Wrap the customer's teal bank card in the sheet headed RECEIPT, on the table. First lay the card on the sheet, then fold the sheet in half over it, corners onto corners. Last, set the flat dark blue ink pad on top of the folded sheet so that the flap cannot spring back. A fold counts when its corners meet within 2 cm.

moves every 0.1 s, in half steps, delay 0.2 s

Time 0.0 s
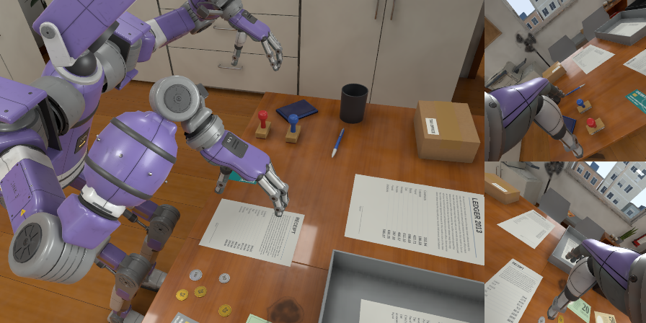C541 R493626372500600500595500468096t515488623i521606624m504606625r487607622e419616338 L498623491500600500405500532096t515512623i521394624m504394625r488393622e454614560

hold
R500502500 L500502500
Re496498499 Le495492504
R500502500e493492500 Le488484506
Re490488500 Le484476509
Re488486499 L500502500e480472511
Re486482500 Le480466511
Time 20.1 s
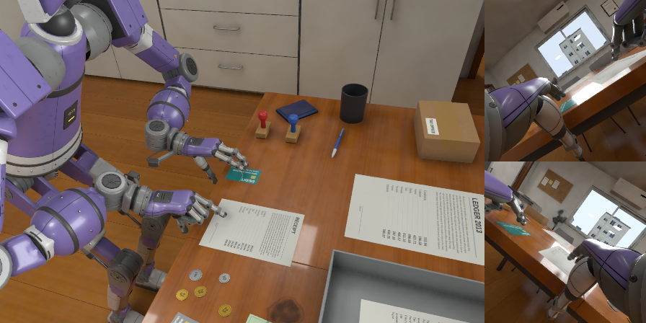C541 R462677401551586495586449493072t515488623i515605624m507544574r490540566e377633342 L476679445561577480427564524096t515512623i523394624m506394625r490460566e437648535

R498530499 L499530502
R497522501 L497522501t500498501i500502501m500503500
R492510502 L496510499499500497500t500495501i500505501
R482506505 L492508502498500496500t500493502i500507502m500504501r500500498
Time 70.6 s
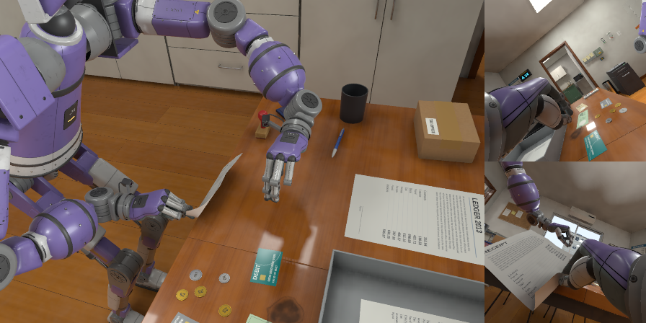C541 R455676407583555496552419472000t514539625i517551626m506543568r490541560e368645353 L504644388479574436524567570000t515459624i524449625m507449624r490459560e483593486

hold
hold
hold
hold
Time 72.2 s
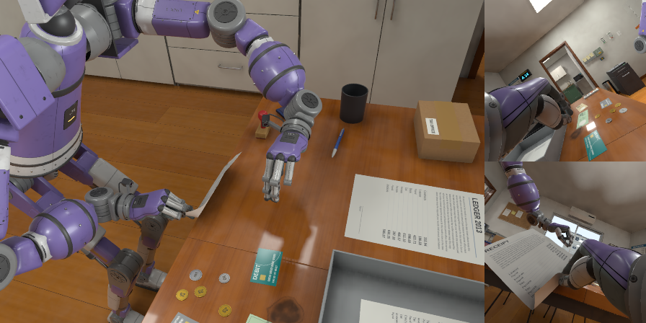C541 R455676407583555496552419472000t514539625i517551626m506543568r490541560e368645353 L504644388479574436524567570000t515459624i524449625m507449624r490459560e483593486

hold
hold
hold
hold
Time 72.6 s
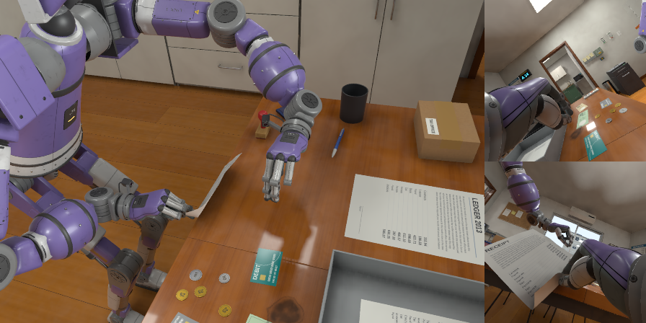C541 R455676407583555496552419472000t514539625i517551626m506543568r490541560e368645353 L504644388479574436524567570000t515459624i524449625m507449624r490459560e483593486

hold
hold
hold
hold
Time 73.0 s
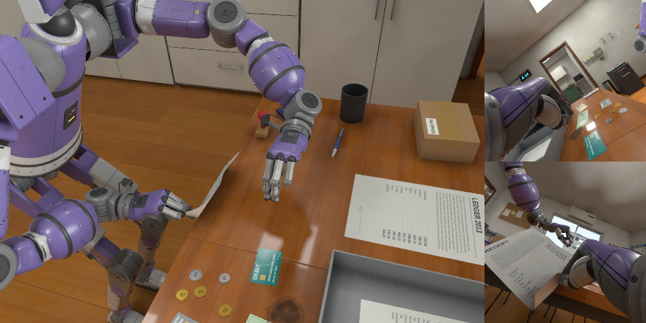C541 R455676407583555496552419472000t514539625i517551626m506543568r490541560e368645353 L504644388479574436524567570000t515459624i524449625m507449624r490459560e483593486

hold
hold
hold
hold
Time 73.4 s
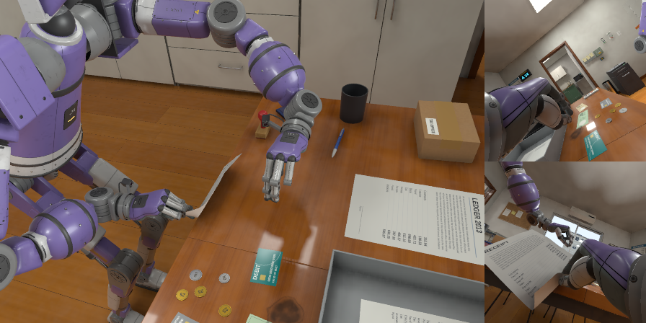C541 R455676407583555496552419472000t514539625i517551626m506543568r490541560e368645353 L504644388479574436524567570000t515459624i524449625m507449624r490459560e483593486

hold
hold
hold
hold
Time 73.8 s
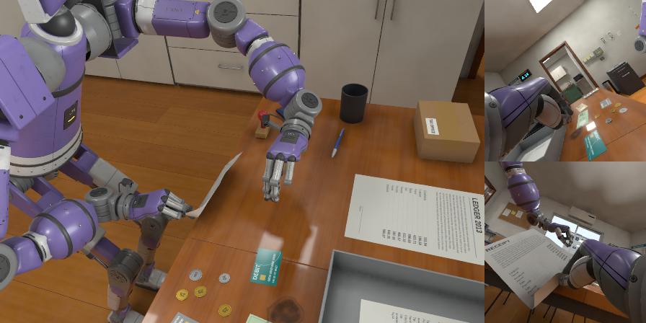C541 R455676407583555496552419472000t514539625i517551626m506543568r490541560e368645353 L504644388479574436524567570000t515459624i524449625m507449624r490459560e483593486

hold
hold
hold
hold
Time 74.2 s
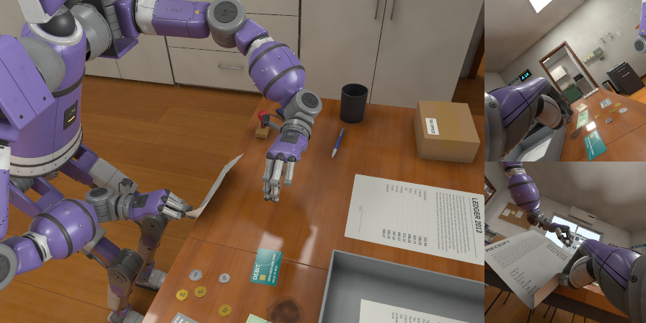C541 R455676407583555496552419472000t514539625i517551626m506543568r490541560e368645353 L504644388479574436524567570000t515459624i524449625m507449624r490459560e483593486

hold
hold
hold
hold
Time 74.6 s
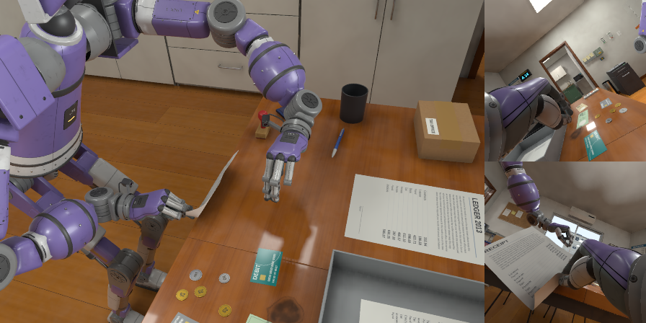C541 R455676407583555496552419472000t514539625i517551626m506543568r490541560e368645353 L504644388479574436524567570000t515459624i524449625m507449624r490459560e483593486

hold
hold
hold
hold
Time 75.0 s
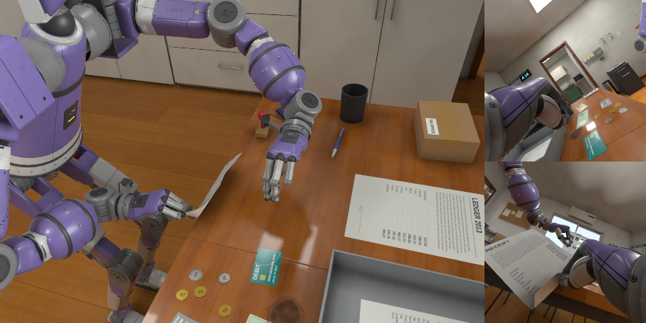C541 R455676407583555496552419472000t514539625i517551626m506543568r490541560e368645353 L504644388479574436524567570000t515459624i524449625m507449624r490459560e483593486

hold
hold
hold
hold
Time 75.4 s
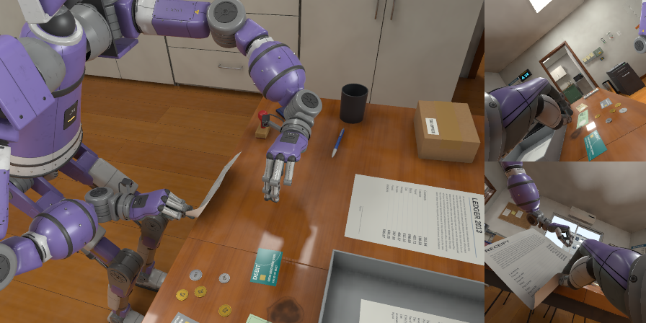C541 R455676407583555496552419472000t514539625i517551626m506543568r490541560e368645353 L504644388479574436524567570000t515459624i524449625m507449624r490459560e483593486

hold
hold
hold
hold
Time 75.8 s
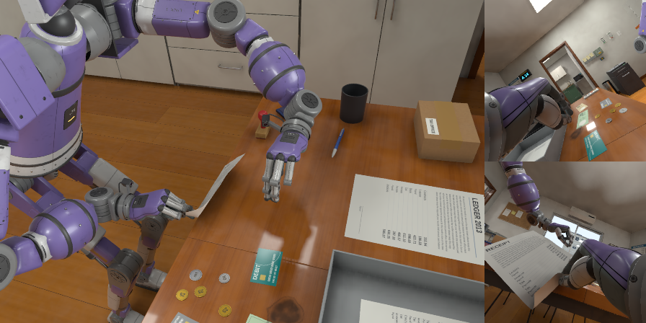C541 R455676407583555496552419472000t514539625i517551626m506543568r490541560e368645353 L504644388479574436524567570000t515459624i524449625m507449624r490459560e483593486

hold
hold
hold
hold
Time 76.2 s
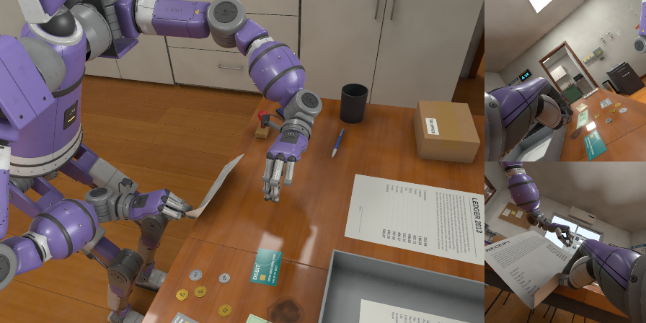C541 R455676407583555496552419472000t514539625i517551626m506543568r490541560e368645353 L504644388479574436524567570000t515459624i524449625m507449624r490459560e483593486

hold
hold
hold
hold
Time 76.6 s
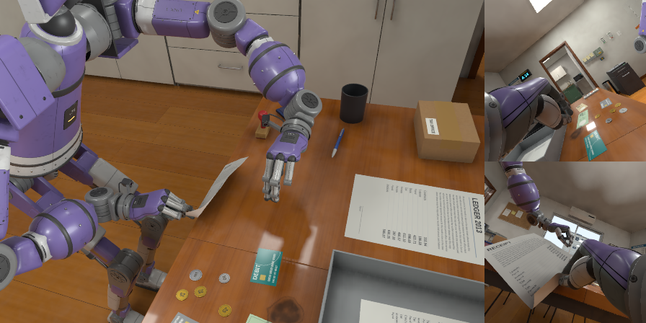C541 R455676407583555496552419472000t514539625i517551626m506543568r490541560e368645353 L504644388479574436524567570000t515459624i524449625m507449624r490459560e483593486

hold
hold
hold
hold
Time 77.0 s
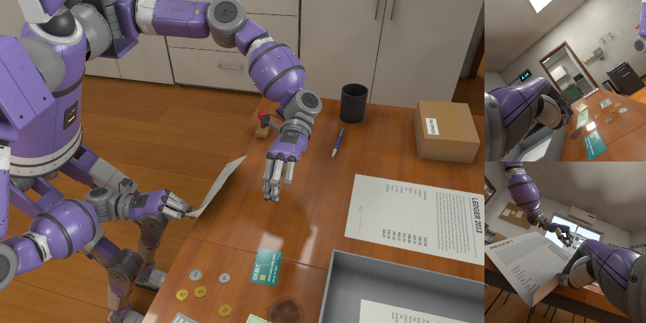C541 R455676407583555496552419472000t514539625i517551626m506543568r490541560e368645353 L504644388479574436524567570000t515459624i524449625m507449624r490459560e483593486

hold
hold
hold
hold
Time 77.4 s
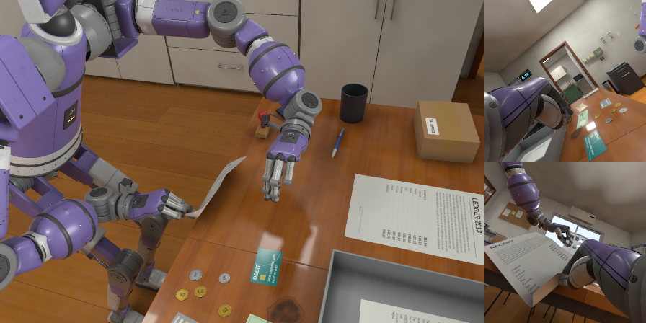C541 R455676407583555496552419472000t514539625i517551626m506543568r490541560e368645353 L504644388479574436524567570000t515459624i524449625m507449624r490459560e483593486

hold
hold
hold
hold
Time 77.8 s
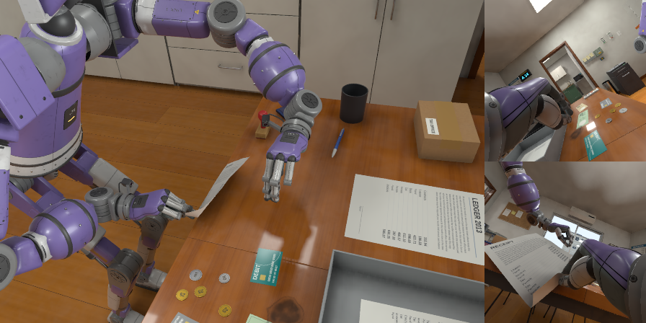C541 R455676407583555496552419472000t514539625i517551626m506543568r490541560e368645353 L504644388479574436524567570000t515459624i524449625m507449624r490459560e483593486

hold
hold
hold
hold
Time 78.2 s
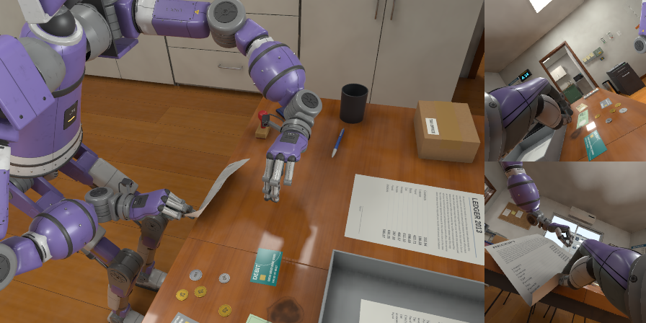C541 R455676407583555496552419472000t514539625i517551626m506543568r490541560e368645353 L504644388479574436524567570000t515459624i524449625m507449624r490459560e483593486

hold
hold
hold
hold
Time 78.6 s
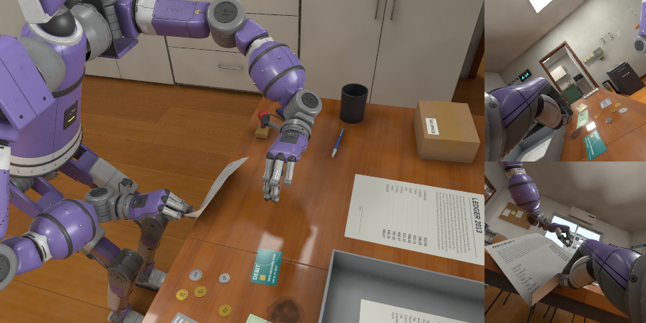C541 R455676407583555496552419472000t514539625i517551626m506543568r490541560e368645353 L504644388479574436524567570000t515459624i524449625m507449624r490459560e483593486

hold
hold
hold
hold
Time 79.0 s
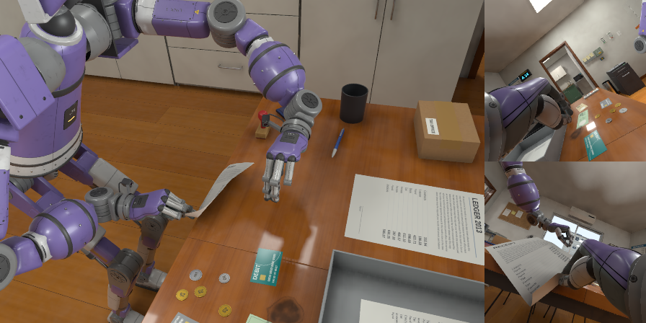C541 R455676407583555496552419472000t514539625i517551626m506543568r490541560e368645353 L504644388479574436524567570000t515459624i524449625m507449624r490459560e483593486

hold
hold
hold
hold
hold
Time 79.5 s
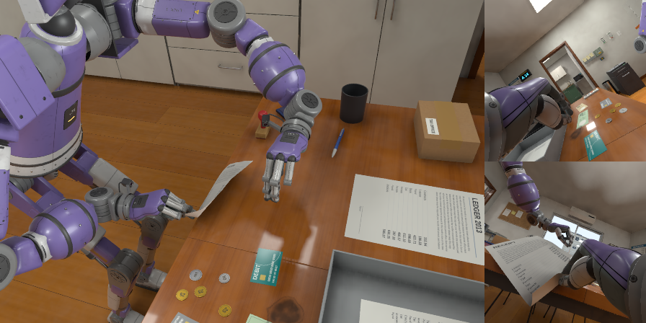C541 R455676407583555496552419472000t514539625i517551626m506543568r490541560e368645353 L504644388479574436524567570000t515459624i524449625m507449624r490459560e483593486

hold
hold
hold
hold
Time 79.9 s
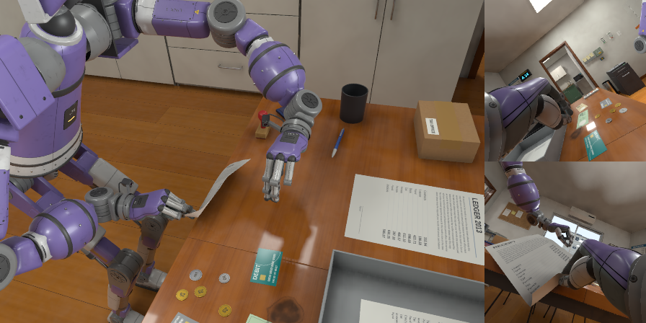C541 R455676407583555496552419472000t514539625i517551626m506543568r490541560e368645353 L504644388479574436524567570000t515459624i524449625m507449624r490459560e483593486

hold
hold
hold
R500488500
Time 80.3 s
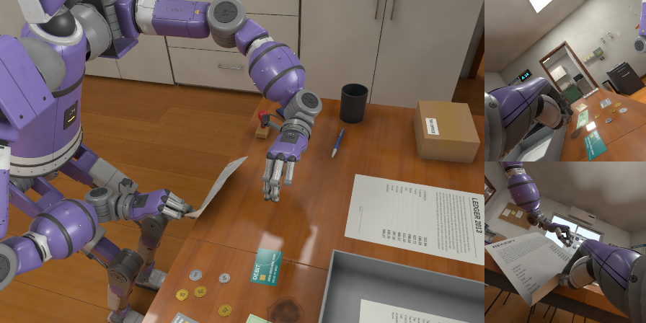C541 R455676407583555496552419472000t514539625i517551626m506543568r490541560e368645353 L504644388479574436524567570000t515459624i524449625m507449624r490459560e483593486

R500476500
R501464498
R504458498e506488487
R507452497
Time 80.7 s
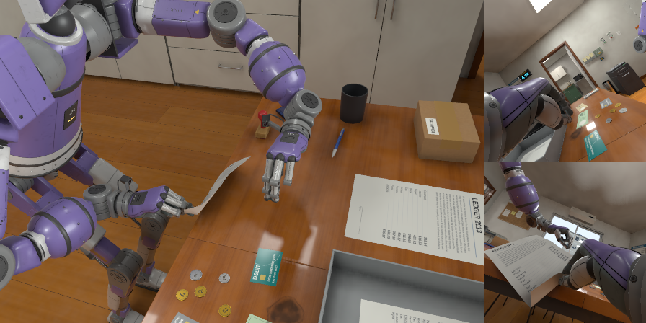C541 R455671406583555496552420472000t514539625i517551626m506543568r490541560e367644351 L504644388479574436524567570000t515459624i524449625m507449624r490459560e483593486

R508450498
R508448498
R509450497
R509458497
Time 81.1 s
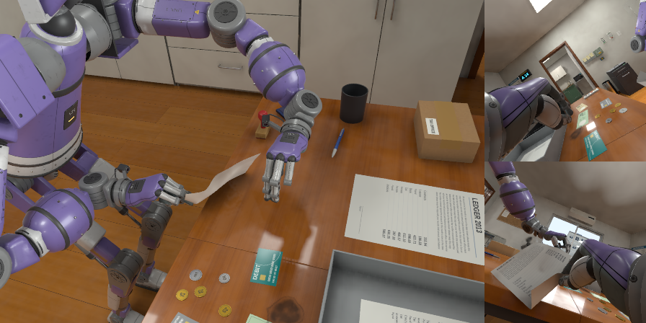C541 R456660406583556496552420472000t514539625i517551626m506543568r490541560e368641349 L504644388479574436524567570000t515459624i524449625m507449624r490459560e483593486

R509466497
R507480497
hold
hold
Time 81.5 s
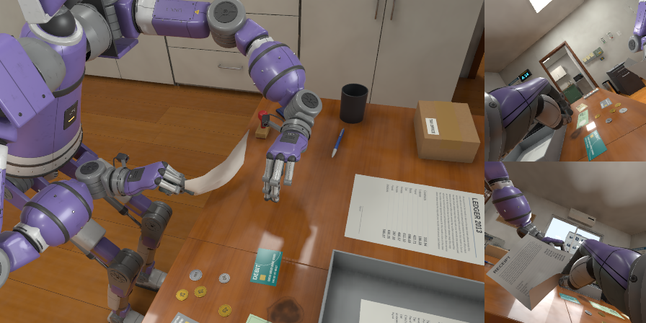C541 R458653405583556496553420472000t514539625i517551626m506543568r490541560e369640348 L504644388479574436524567570000t515459624i524449625m507449624r490459560e483593486

hold
hold
hold
hold
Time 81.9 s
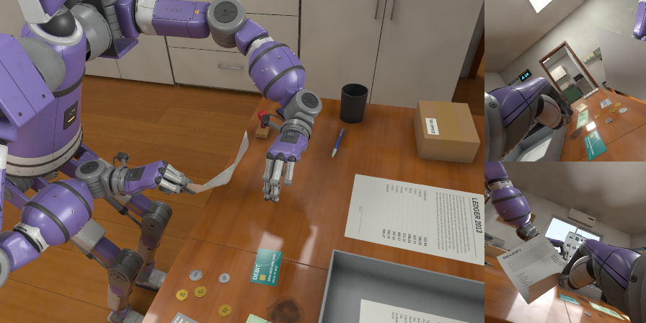C541 R458653405583555496552419472000t514539625i517551626m506543568r490541560e369640348 L504644388479574436524567570000t515459624i524449625m507449624r490459560e483593486

hold
hold
hold
hold
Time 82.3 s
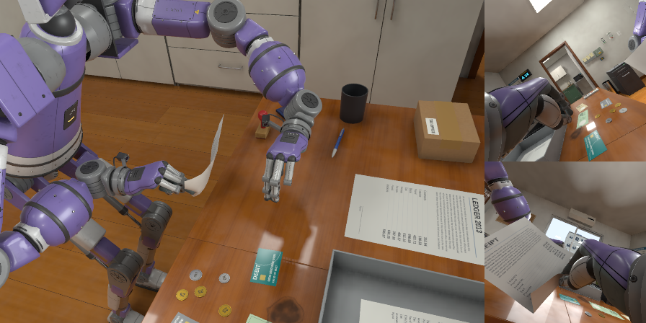C541 R458653405583555496552419472000t514539625i517551626m506543568r490541560e369640348 L504644388479574436524567570000t515459624i524449625m507449624r490459560e483593486

hold
hold
hold
hold
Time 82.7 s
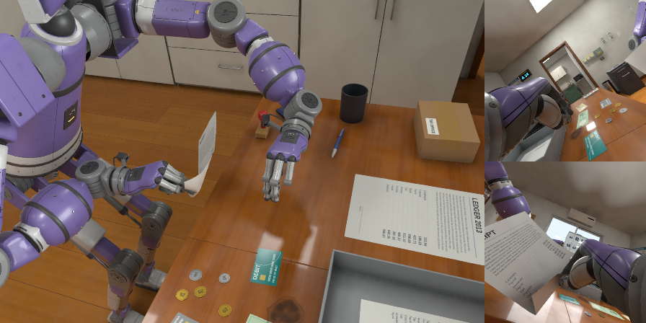C541 R458653405583555496552419472000t514539625i517551626m506543568r490541560e369640348 L504644388479574436524567570000t515459624i524449625m507449624r490459560e483593486

hold
hold
hold
hold
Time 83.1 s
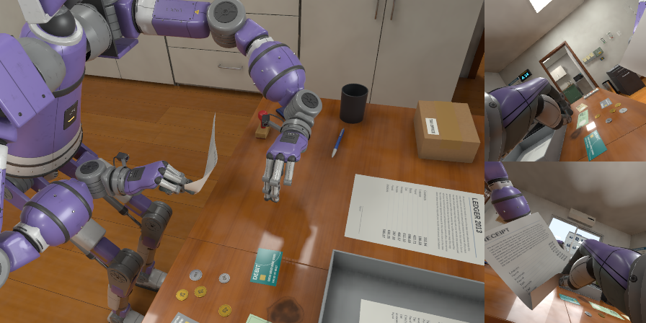C541 R458653405583555496552419472000t514539625i517551626m506543568r490541560e369640348 L504644388479574436524567570000t515459624i524449625m507449624r490459560e483593486

hold
hold
hold
hold
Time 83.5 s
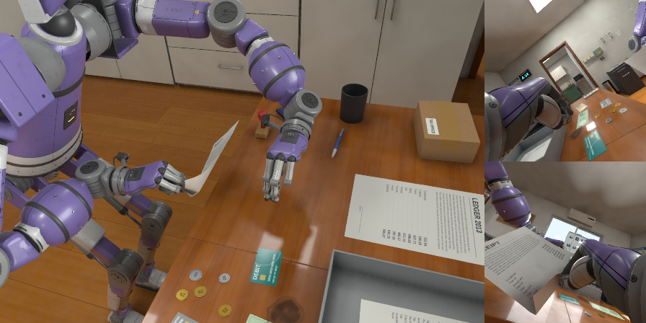C541 R458653405583555496552419472000t514539625i517551626m506543568r490541560e369640348 L504644388479574436524567570000t515459624i524449625m507449624r490459560e483593486

hold
hold
hold
hold
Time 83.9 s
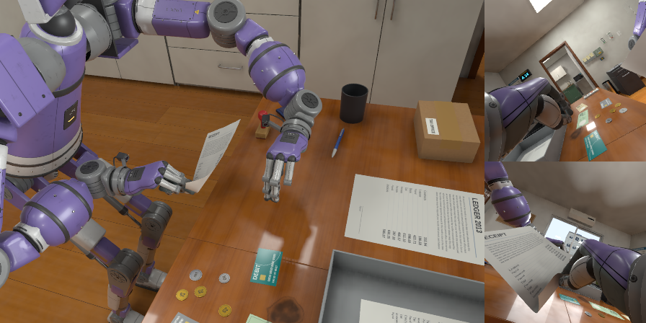C541 R458653405583555496552419472000t514539625i517551626m506543568r490541560e369640348 L504644388479574436524567570000t515459624i524449625m507449624r490459560e483593486

hold
hold
hold
hold
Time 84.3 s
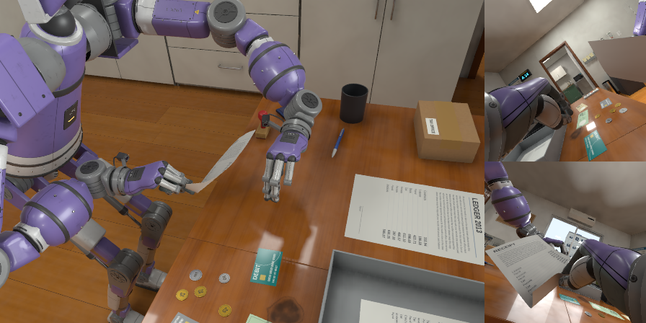C541 R458653405583555496552419472000t514539625i517551626m506543568r490541560e369640348 L504644388479574436524567570000t515459624i524449625m507449624r490459560e483593486

hold
hold
hold
hold
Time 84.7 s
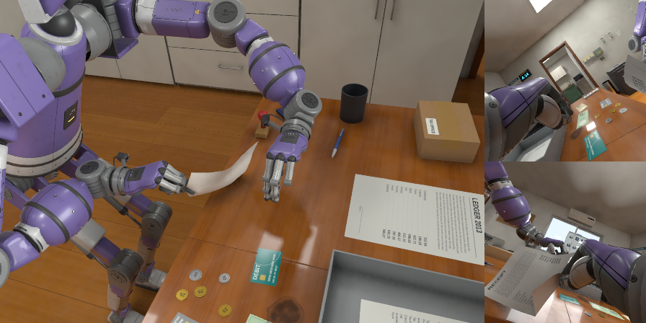C541 R458653405583555496552419472000t514539625i517551626m506543568r490541560e369640348 L504644388479574436524567570000t515459624i524449625m507449624r490459560e483593486

hold
hold
L503498499499498502500
L508492498497490508500
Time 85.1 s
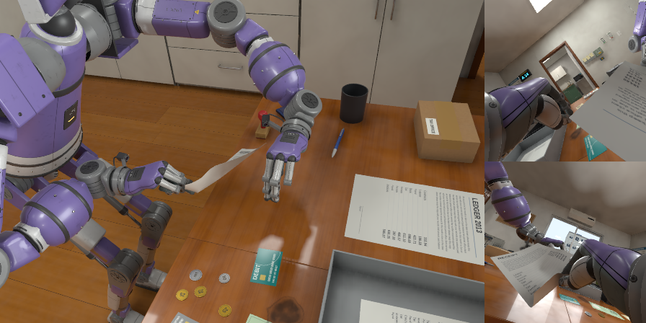C541 R458653405583555496552419472000t514539625i517551626m506543568r490541560e369640348 L504644388479574436524567570000t515459624i524449625m507449624r490459560e483593486

L517486500494482513500
L528478502490474518500
L539472507487466525500
L550464515486458531500
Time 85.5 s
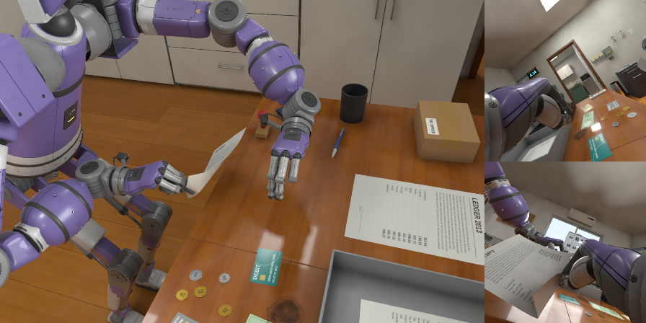C541 R458653405583555496552419472000t514539625i517551626m506543568r490541560e369640348 L507641388481570431509572569000t515459624i524449625m507449624r490459560e483594490

L560458526487450537500e496524573
L563454543488450543500e492526579
L567450561489448548500e486522587
L561450576491450552500e481518591
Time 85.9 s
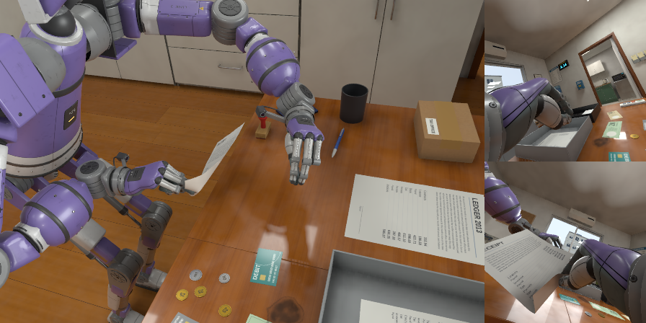C541 R458653405583555496552419472000t514539625i517551626m506543568r490541560e369640348 L520632393489559420466574558000t515459624i524449625m507449624r490459560e483598504

L551454591495452553500
L538466599505460542500
L532488605522466528500
L524510606537472513500e468500568
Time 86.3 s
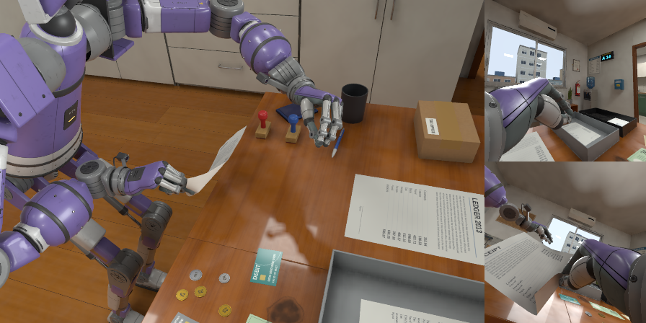C541 R458653405583555496552419472000t514539625i517551626m506543568r490541560e369640347 L532622411498555416425555538000t515459624i524449625m507449624r490459560e478601524

L513518608547478506500e468502561
L502518613550484505500e467496558
L489514614549488507500e466496552
L479508615549492507500e465492551
